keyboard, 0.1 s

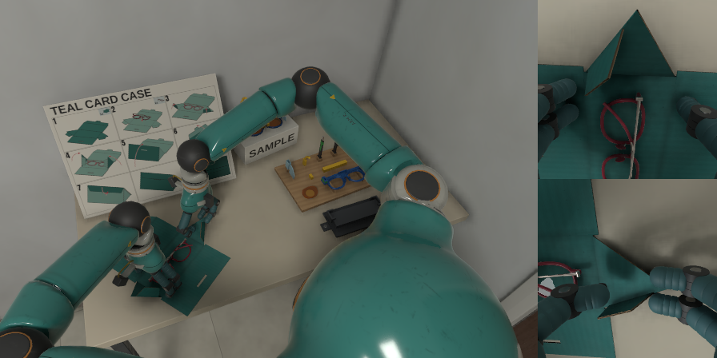R -155 830 549, -6 99 -10, 51 11 85, 29, tips 0 -22 129, 12 24 132, -12 24 132. L -238 834 405, 1 100 -1, -86 1 51, 82, tips 0 50 146, 12 -49 146, -12 -49 146. Base. Camera 852, 2 76 65, 100 -3 0

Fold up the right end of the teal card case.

R> a2 r5 s3 x17 index 0 -1 0 middle 0 -1 -1 L> z3
